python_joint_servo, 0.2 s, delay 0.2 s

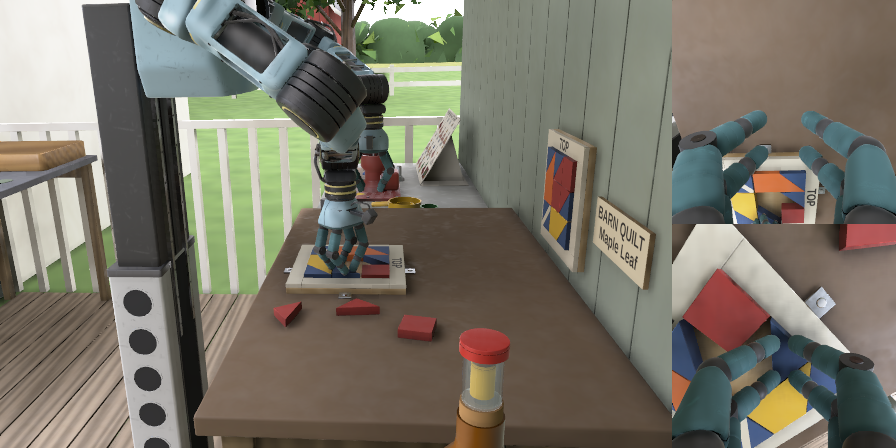R joints 59 28 -110 109 -130 70 49, 288 -57 42, 0 0 -100, -70 -71 0, 6, tips 19 -11 130, 19 11 130, -19 12 130, -19 -11 130. L joints 63 67 -96 125 -118 72 61, 340 238 131, 0 0 -100, 100 -4 0, 29, tips 18 23 131, 19 -23 131, -19 -23 131, -19 23 131. Torso joints 895. Base. Camera 365 -1114 446, -8 95 -29, 100 7 -3
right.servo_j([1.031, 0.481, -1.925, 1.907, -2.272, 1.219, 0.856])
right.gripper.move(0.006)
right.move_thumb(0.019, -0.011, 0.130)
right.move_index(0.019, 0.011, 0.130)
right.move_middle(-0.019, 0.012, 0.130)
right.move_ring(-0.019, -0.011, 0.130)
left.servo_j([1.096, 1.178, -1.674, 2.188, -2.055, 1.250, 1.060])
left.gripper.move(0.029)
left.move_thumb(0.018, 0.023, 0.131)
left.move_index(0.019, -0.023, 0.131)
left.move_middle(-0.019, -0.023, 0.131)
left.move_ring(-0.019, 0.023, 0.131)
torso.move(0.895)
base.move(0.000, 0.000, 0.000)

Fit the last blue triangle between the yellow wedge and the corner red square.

right.servo_j([1.031, 0.482, -1.926, 1.908, -2.274, 1.220, 0.857])
right.gripper.move(0.021)
right.move_thumb(0.019, -0.021, 0.131)
right.move_index(0.019, 0.021, 0.130)
right.move_middle(-0.019, 0.021, 0.131)
right.move_ring(-0.019, -0.021, 0.130)
left.move_ring(-0.019, 0.024, 0.131)
